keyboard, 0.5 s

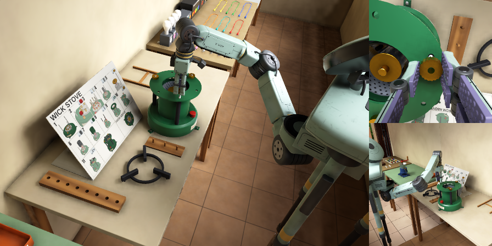R 53 695 972, 0 100 0, -18 0 -98, 27. Base. Camera 959, 7 67 74, 99 -10 0

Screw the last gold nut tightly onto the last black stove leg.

> d2 f4 x27
